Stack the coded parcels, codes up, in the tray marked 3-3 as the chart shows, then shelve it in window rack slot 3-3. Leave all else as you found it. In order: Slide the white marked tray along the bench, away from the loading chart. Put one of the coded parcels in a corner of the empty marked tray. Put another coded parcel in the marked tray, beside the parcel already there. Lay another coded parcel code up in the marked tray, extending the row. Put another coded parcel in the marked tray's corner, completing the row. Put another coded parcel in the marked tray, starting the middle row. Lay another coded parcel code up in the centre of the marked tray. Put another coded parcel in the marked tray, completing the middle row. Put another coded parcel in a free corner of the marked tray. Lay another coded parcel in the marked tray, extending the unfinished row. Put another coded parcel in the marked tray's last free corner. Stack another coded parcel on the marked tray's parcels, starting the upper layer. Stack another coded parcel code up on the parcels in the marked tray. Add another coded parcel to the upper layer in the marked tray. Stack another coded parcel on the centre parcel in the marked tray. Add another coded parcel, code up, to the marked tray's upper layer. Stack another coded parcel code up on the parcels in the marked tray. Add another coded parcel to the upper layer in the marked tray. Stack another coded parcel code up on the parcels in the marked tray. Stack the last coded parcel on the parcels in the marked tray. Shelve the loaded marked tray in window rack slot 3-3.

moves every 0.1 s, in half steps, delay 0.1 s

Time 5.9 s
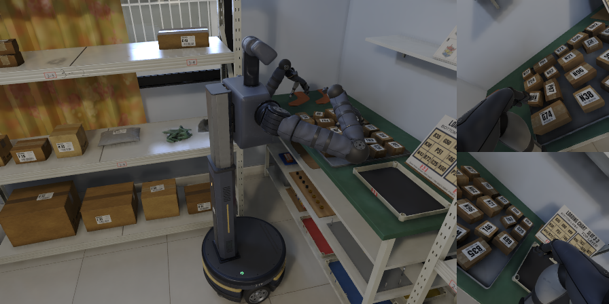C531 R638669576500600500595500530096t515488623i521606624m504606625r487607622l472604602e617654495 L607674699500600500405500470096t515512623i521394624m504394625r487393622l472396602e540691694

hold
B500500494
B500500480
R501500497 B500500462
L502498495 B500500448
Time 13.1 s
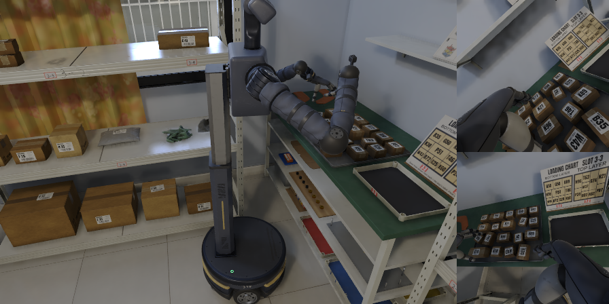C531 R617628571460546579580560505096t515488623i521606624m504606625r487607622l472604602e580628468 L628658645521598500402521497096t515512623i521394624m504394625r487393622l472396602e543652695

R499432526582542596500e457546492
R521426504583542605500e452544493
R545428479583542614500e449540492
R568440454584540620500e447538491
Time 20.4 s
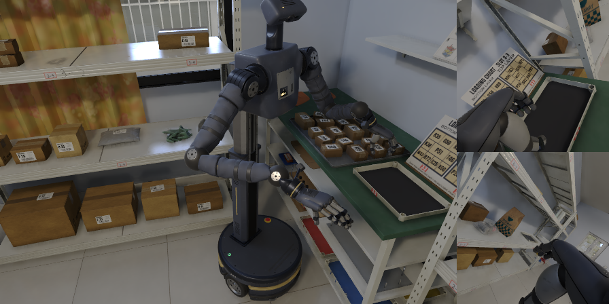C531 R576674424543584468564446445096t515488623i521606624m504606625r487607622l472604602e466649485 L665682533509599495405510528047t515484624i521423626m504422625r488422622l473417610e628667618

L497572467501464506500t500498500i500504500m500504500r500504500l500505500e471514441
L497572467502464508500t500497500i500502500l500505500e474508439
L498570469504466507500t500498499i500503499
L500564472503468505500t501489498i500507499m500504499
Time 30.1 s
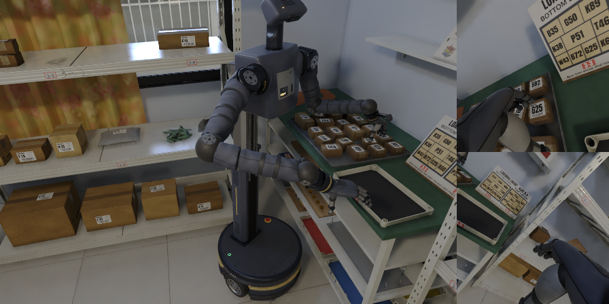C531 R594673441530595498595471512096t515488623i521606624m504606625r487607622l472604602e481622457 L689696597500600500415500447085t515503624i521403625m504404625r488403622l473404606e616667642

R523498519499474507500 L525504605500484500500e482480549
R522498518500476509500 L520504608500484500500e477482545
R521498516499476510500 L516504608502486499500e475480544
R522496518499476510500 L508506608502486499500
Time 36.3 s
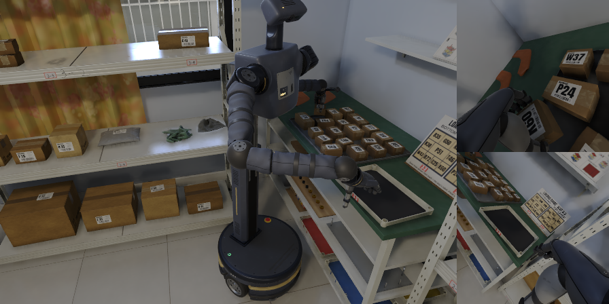C531 R605672451511599508583486554096t515488623i521606624m504606625r487607622l472604602e506626453 L653707725500600501466501406069t516496625i521412625m504412625r487413622l472410609e569646673

L503480400500512500500
L503490395500512500500e475510480
L502496393498512501500e480510481
L503498395498512501500e484514479
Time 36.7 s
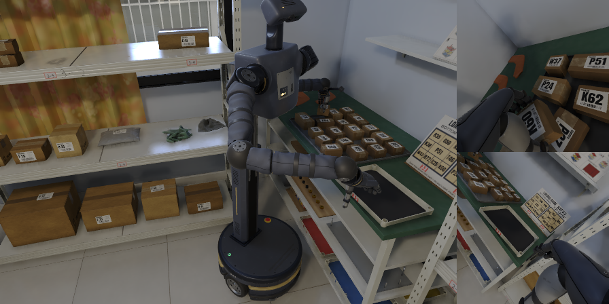C531 R605672451511599508583486554096t515488623i521606624m504606625r487607622l472604602e506626453 L653700702500600501458501409069t516496625i521412625m504412625r487413622l472410609e561648669

L503498395499512498500e490518478
L503500395500512500500
L502500393498512501500
L502500393498514501500
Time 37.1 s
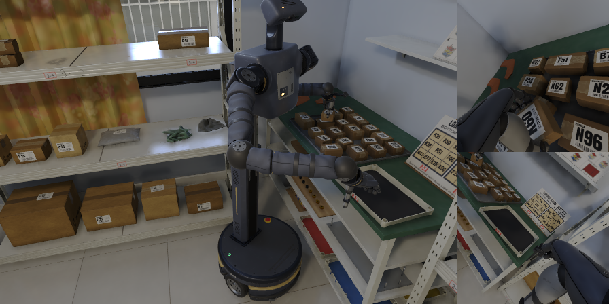C531 R605672451511599508583486554096t515488623i521606624m504606625r487607622l472604602e506627453 L653700681500600501450501413069t516496625i521412625m504412625r487413622l472410609e560651665

L503500395498514501500e509518483
L503500395498512501500e521506504
L503502395500512500500e527508503
L502502398500512500500e526522485
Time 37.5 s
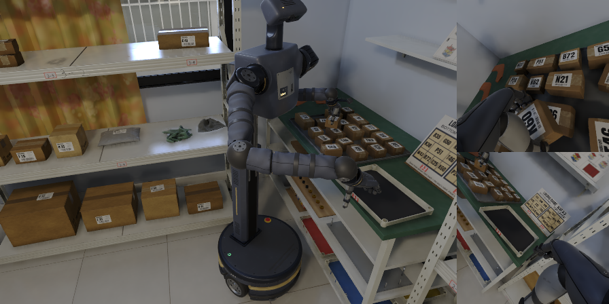C531 R605672451511599508583486554096t515488623i521606624m504606625r487607622l472604602e506626453 L654700657500600501442500418069t516496625i521412625m504412625r487413622l472410609e562655662

L503502395498512501500e528532473
L503502395498512501500e532536468
L503502395498512501500e534536462
L503504395498512501500e537536456
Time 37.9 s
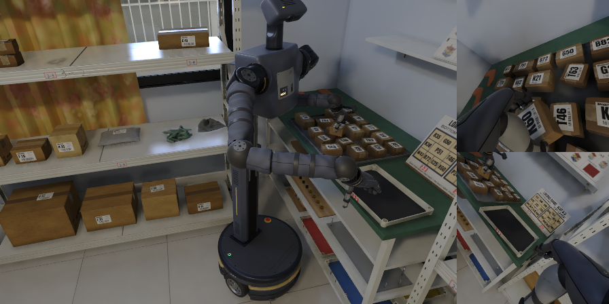C531 R605672451511599508583486554096t515488623i521606624m504606625r487607622l472604602e506626453 L654701631500600501434501425069t516496625i521412625m504412625r487413622l472410609e571664654

L503504395500514500500e538536453
L503504395500514500500e538536449
L502504393498512501500e538532442
L502504393498512501500e536528438
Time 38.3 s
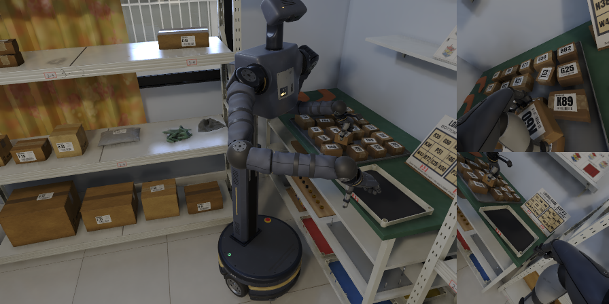C531 R605672451511599508583486554096t515488623i521606624m504606625r487607622l472604602e506626453 L655702607500600501427501432069t516496625i521412625m504412625r487413622l472410609e579671642

L501506396498512501500e535526436
L501506396498512501500
L503504395500512500500
L501506396500512500500
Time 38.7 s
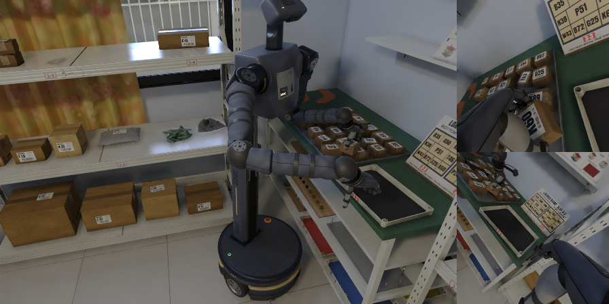C531 R605672451511599508583486554096t515488623i521606624m504606625r487607622l472604602e506626453 L655703584500600500421500439069t516496625i521412625m504412625r487413622l472410609e587676627

L501506396498512501500
L503506395498512501500
L503508395499514498500e528500431
L501508396497514499500e526496432
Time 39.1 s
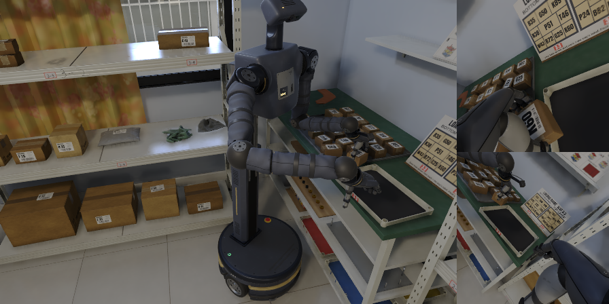C531 R605672451511599508583486554096t515488623i521606624m504606625r487607622l472604602e506626453 L656704560500600501416500446069t516496625i521412625m504412625r487413622l472410609e593678610

L501508396498512501500t498485500r501503500e523494427
L500508394498512501500e534490430
L503508395500512500500e548484438
L504510397500512500500e556478441
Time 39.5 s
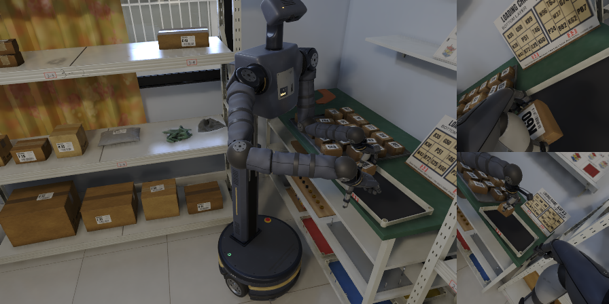C531 R605672451511599508583486554096t515488623i521606624m504606625r487607622l472604602e506626453 L656706540500600500411500454069t515496625i521412625m504412625r488413621l472410609e598676598

L502512398498512501500e555472439
L501512396498512501500t501485500m499504500e556466436
L501512396497512499500e558458432
L502514398498512501500e552450429
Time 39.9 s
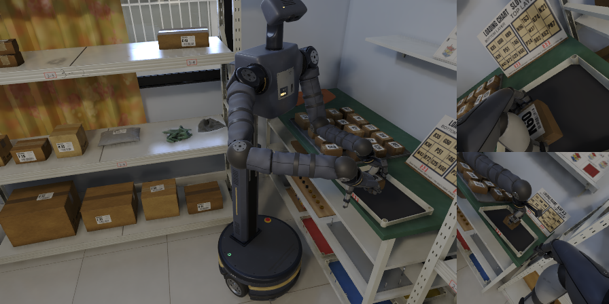C531 R605672451511599508583486554096t515488623i521606624m504606625r487607622l472604602e506626453 L656709513500600501407500463069t515496625i521413625m504412625r488413621l472410609e613667580

L500514403498512501500e544444427
L501512412498512501500e533440428
L501510433498508501500e519448441
L499506454498506501500e509462456
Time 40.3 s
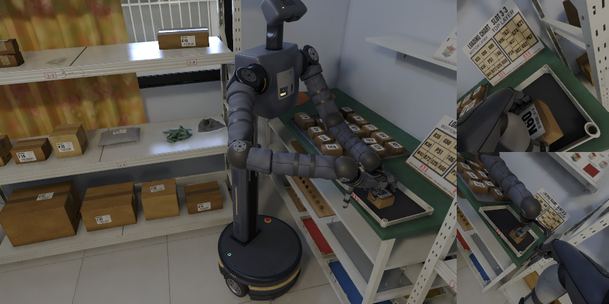C531 R605672451511599508583486554096t515488623i521606624m504606625r487607622l472604602e506626453 L657712495500600501404500471069t515496625i521413625m503412625r488413622l472410609e620658567

L499502478e504482479
L501500493
L500500500
hold
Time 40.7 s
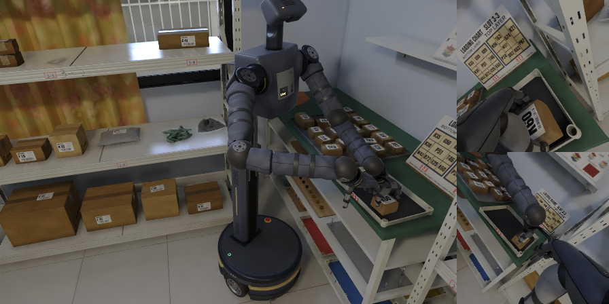C531 R605672451511599508583486554096t515488623i521606624m504606625r487607622l472604602e506626453 L657713488500600500404500473069t515496625i521413625m503412625r488413622l472410609e621652561

L498502501
L498518501e502498499
L497534502499502498500e503496498
L498536501e503492494
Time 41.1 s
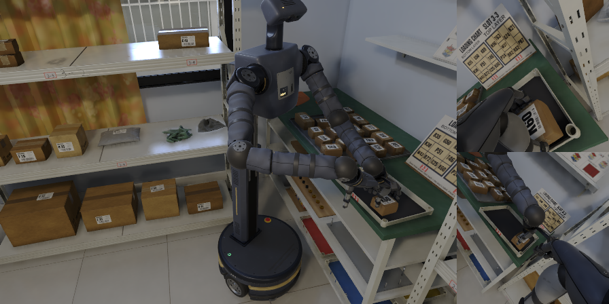C531 R605672451511599508583486554096t515488623i521606624m504606625r487607622l472604602e506626453 L657715488500600500404500473069t515496625i521413625m503412625r488413622l472410609e621652561

L500532500e501490490
L500524500e501492490
L500514500t500489500i500506500m500503500r500502500e501494493
L500506500t500496500i500502500m500501500r500501500
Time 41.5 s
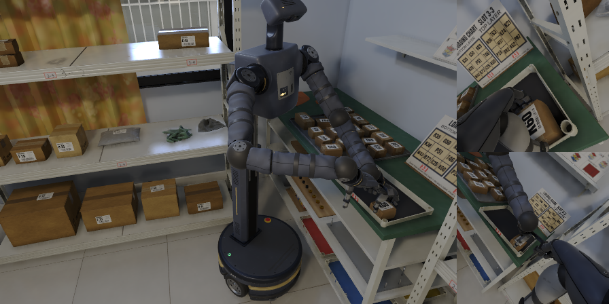C531 R605672451511599508583486554096t515488623i521606624m504606625r487607622l472604602e506626453 L657722489501600500403500474069t515496625i521413625m503412625r488413622l472410609e621650559

Lt500501500i500499500m500499500r500499500l500499500
Lt500502500i500498500m500498500r500498500l500498499
Lt500503500i500497500m500496500r500496500l500496499
Lt500503500i500496500m500496500r500496500l500495498
Li500497500
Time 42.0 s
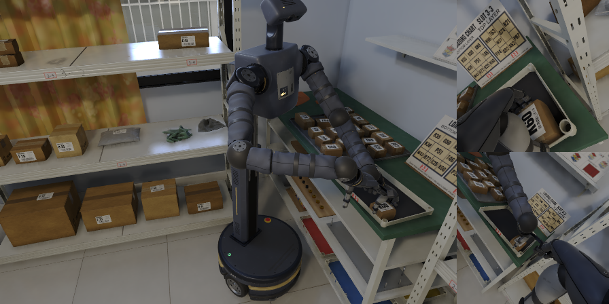C531 R605672451511599508583486554096t515488623i521606624m504606625r487607622l472604602e506626453 L657723488500600500403500474074t515499624i521410625m503410625r488411622l472409609e621650559

hold
Lt500499500i500498500m500498500r500497500
L501500502t500499500i500499500
Lm501499500r500498500
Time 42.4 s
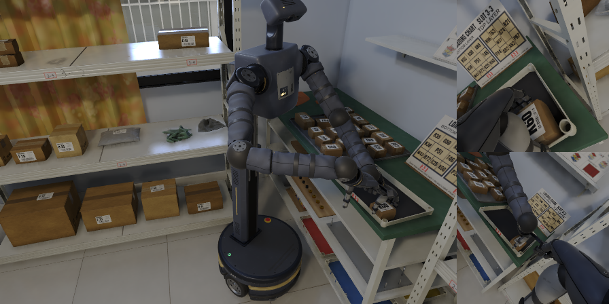C531 R605672451511599508583486554096t515488623i521606624m504606625r487607622l472604602e506626453 L657723489500600500403500474079t515500624i521406625m503406625r488406622l472405607e621650559

hold
hold
R500494500e499490498 L498496501
R500482500e499476498 L498482501e500482500
R500466500e499464498 L500466500e499466498
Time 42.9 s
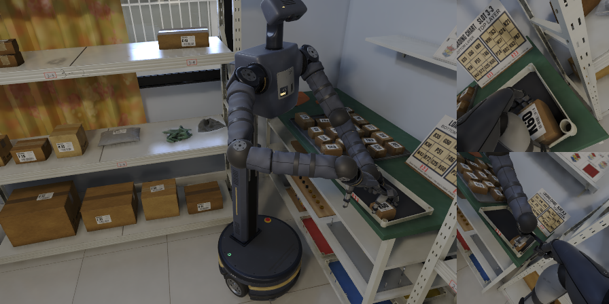C531 R605671451511599508583486554096t515488623i521606624m504606625r487607622l472604602e506626453 L657722489500600500403500474079t515500624i521406625m504406625r488406622l472405607e621650559

R499456503e500458500 L500456500e502458499
R499454503e500458500 L498454501e503458501
R500462500e500460500 L501460502e499458498
R500476500e500472500 L500476500e496468498
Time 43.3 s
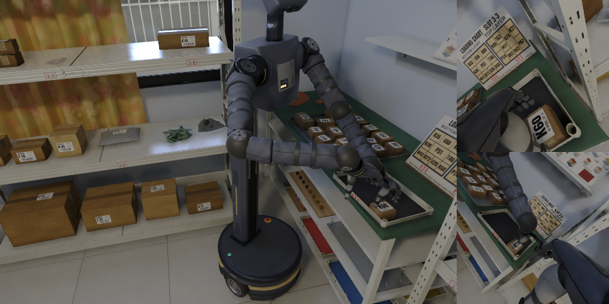C531 R605660451512599508583486554096t515488623i521606624m504606625r487607622l472604602e506615453 L657711489501600500403500474079t515500624i521406625m504406625r488406622l472405607e622639559

L500492500
hold
hold
hold
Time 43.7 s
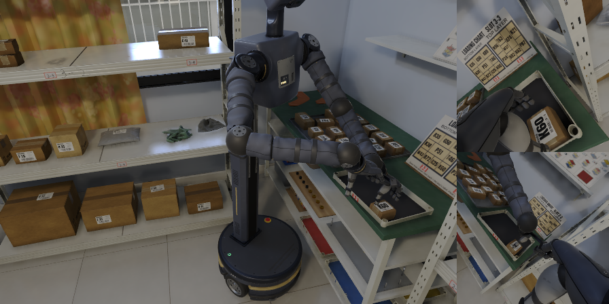C531 R605660451511599508583486554096t515488623i521606624m504606625r487607622l472604602e506613453 L657710489500600500403500474079t515500624i521406625m504406625r488406622l472405607e622637559

hold
L507488521e527508528
L517478546t500503500i500497500m500497500r500497500l500498499e552518560
L526474570e561522583
L532472585l500498499e559522595
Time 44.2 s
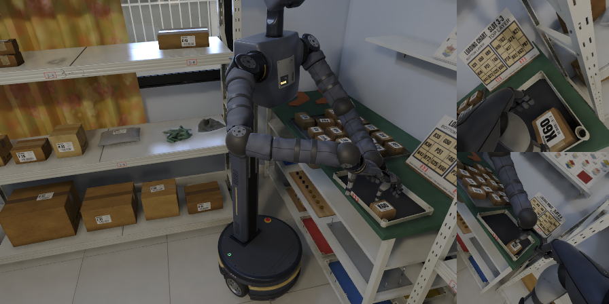C531 R605660451512599508583486554096t515488623i521606624m504606625r487607622l472604602e505613453 L659707495501600500403501474082t515502624i521405625m504405625r488404622l472404606e631641571

L538476596e555518600
L538484600e547512602
L536490599501502502500e539504602
L537492598e534498600
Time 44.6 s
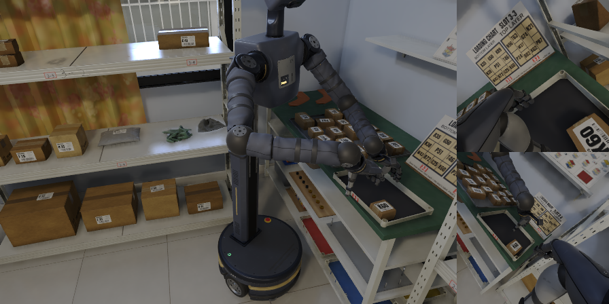C531 R605659451511599508583486554096t515488623i521606624m504606625r487607622l472604602e506613453 L667703517501600499403500474085t515503624i521404625m504403625r488403622l472402606e641643594

L538496600e530492598
L538498600
L538498600
L539500602
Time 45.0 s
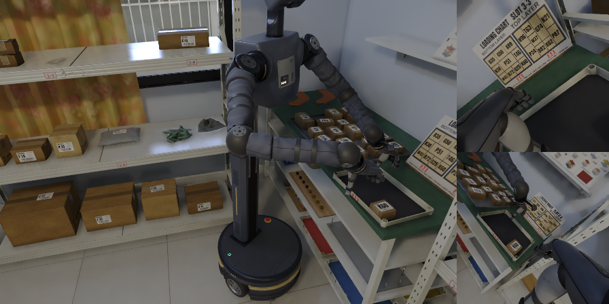C531 R605660451511599508583486554096t515488623i521606624m504606625r487607622l472604602e505613453 L675702536500600500403500475085t515503624i521404625m504403625r488403622l472402606e646642610

L538502600
L538502600e514460589
L538502600500502500500
L538504600
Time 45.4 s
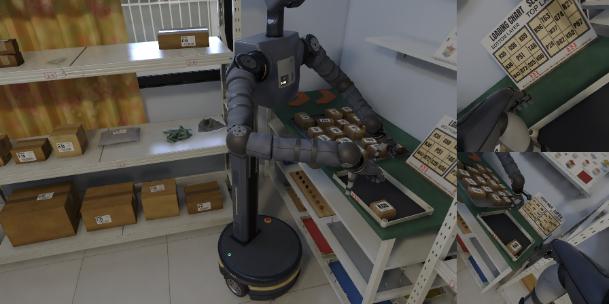C531 R605659451511599508583486554096t515488623i521606624m504606625r487607622l472604602e506613453 L684702562500600500403500475085t515503624i521404625m504403625r488403622l472402606e649633636

L537506601
L538506600
L538510600
L538512600e500444553
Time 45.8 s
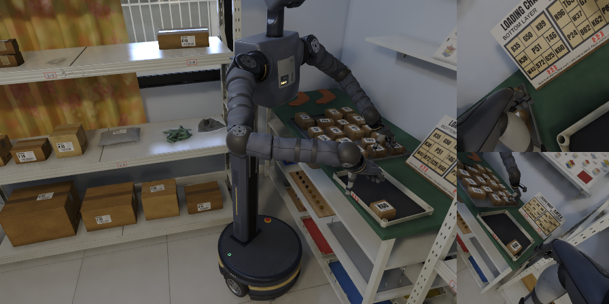C531 R605659451511599508583486554096t515488623i521606624m504606625r487607622l472604602e506613453 L693704584500600500403500476085t515503624i521404625m504403625r488403622l472402606e649622652

L535514595
L532514585
L526512566500502500500
L517510546
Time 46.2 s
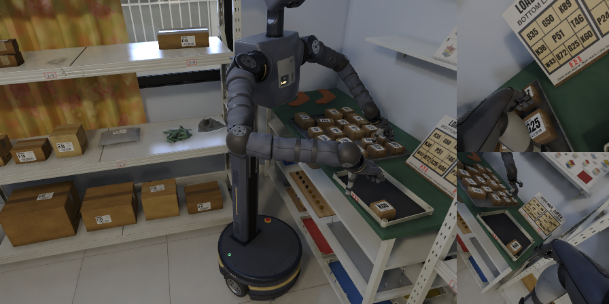C531 R605659451511599508583486554096t515488623i521606624m504606625r487607622l472604602e506613453 L700707604500600500403500476085t515503624i521404625m504403625r488403622l472402606e648612660

L508506523
hold
hold
L499498498
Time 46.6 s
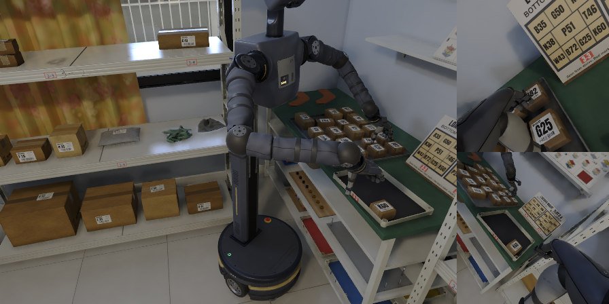C531 R605659451511599508583486554096t515488623i521606624m504606625r487607622l472604602e506613453 L702708608500600500403500477085t515503624i521404625m504403625r488403622l472402606e648611661

L499502498
L500518500
L500536500502498499500
L500546500
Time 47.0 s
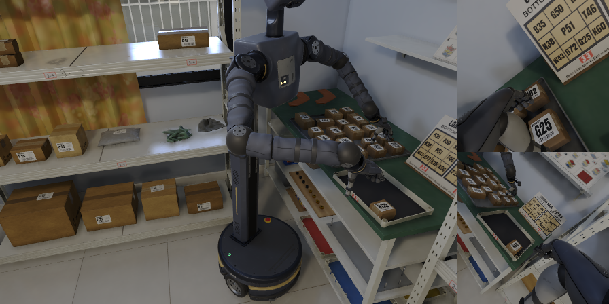C531 R605659451511599508583486554096t515488623i521606624m504606625r487607622l472604602e506613453 L702709608500600500403500477085t515503624i521404625m504403625r488403622l472402606e648613660

L500546500
L500542500
L498534501
L498522501
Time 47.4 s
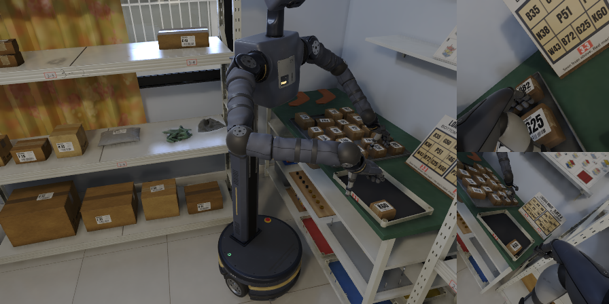C531 R605659451511599508583486554096t515488623i521606624m504606625r487607622l472604602e506613453 L702719608500600500403500476085t515503624i521404625m504403625r488403622l472402606e646620657

L501510502
L500504500
hold
hold
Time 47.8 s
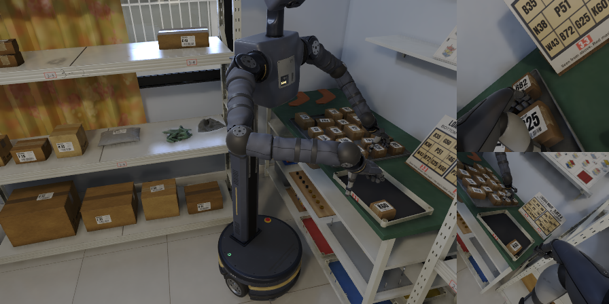C531 R605659451511599508583486554096t515488623i521606624m504606625r487607622l472604602e506613453 L702723608500600500403500476085t515503624i521404625m504403625r488403622l472402606e645623655

Lt500496500i500504500m500504500r500504500
Lt500495500i500505500m500505500r500505500
Lt500495500i500505500m500505500r500505500
Lt500495500i500505500m500505500r500505500
Lt500495500i500505500m500505500r500505500
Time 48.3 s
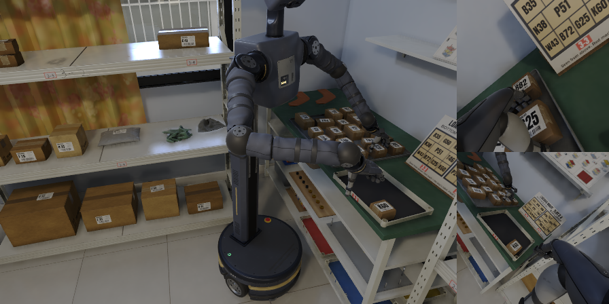C531 R605659451511599508583486554096t515488623i521606624m504606625r487607622l472604602e506613453 L702723608500600500403500476075t516498624i521409625m504408625r488408622l472402606e645623655

Lt499495500i500505500m500505500r500505500
Lt499499500i500501500m499500500r500506500l500496498
Lt500493501i500503501m500501500r500501500
Lt500486500i500505500r500501500
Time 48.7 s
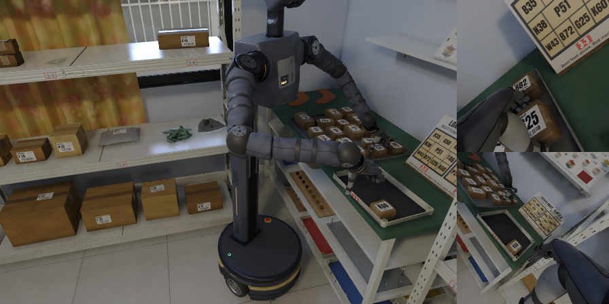C531 R605659451511599508583486554096t515488623i521606624m504606625r487607622l472604602e506613453 L702723608500600500403500476071t515498624i521412625m504411625r488412622l472402605e645623655

Lt501482500i500507500m500503500l500498499
Lt500484500l500498499
L500496500i500509500m500505499
L500488500
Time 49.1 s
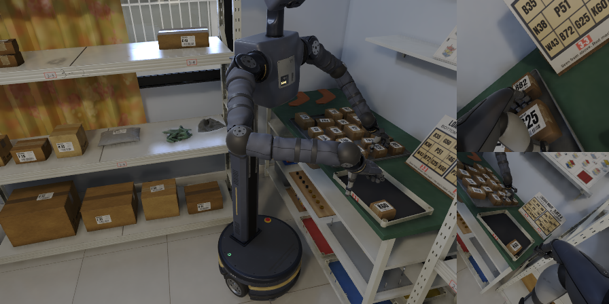C531 R605659451511599508583486554096t515488623i521606624m504606625r487607622l472604602e506613453 L702722608500600500403500476069t516495625i521411625m504411625r487411622l472397603e645623655

L500468500
L497450499m500504500
L493430488
L486422471e516454512
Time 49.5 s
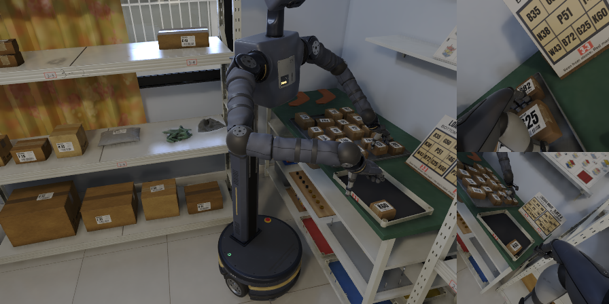C531 R605659451511599508583486554096t515488623i521606624m504606625r487607622l472604602e506613453 L702714608500600500403501476069t516495625i521412625m504411625r487411622l472397603e647616659

L473438444
L459464420
L453484405
L455490404
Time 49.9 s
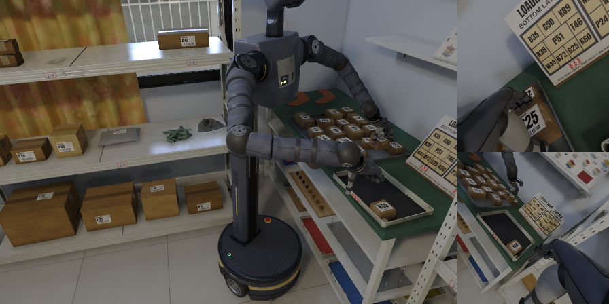C531 R605659451511599508583486554096t515488623i521606624m504606625r487607622l472604602e506613453 L696703597501600500403501476069t516495625i521412625m504411625r487411622l472397603e649615657

L453494405
L451496406500498500500
L451498406e501552428
L453500405
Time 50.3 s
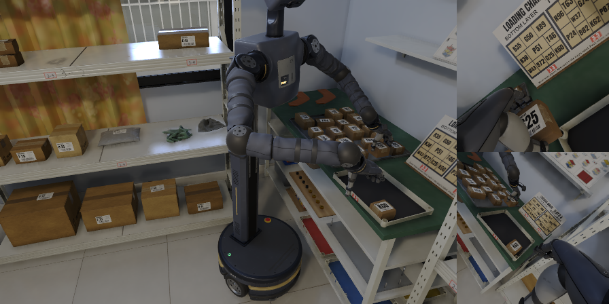C531 R605659451511599508583486554096t515488623i521606624m504606625r487607622l472604602e506613453 L686701575500600500403501475069t516495625i521412625m504411625r487411622l472397603e648628645

L453502405
L451502406
L453502405498498501500e487538413
L453504405e485532409
